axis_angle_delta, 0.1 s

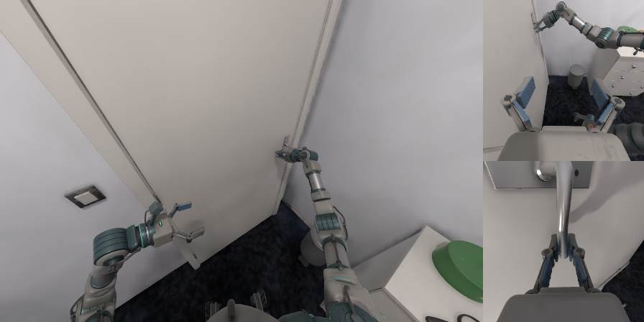R 779 -373 1013, 78 34 -53, -47 -26 -84, 15. L 371 78 1169, 37 -87 -33, -92 -39 1, 96. Base. Camera 98 -19 1664, 71 -13 -70, -18 -98 0

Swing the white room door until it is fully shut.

right position: -0.4 0.2 0.2; rotation: 0.83 -0.12 -0.54 0.9; gripper: 0.0
left position: -0.3 0.1 0.1; rotation: 0.01 -0.99 0.11 0.2
base: 0.0 0.0 0.0
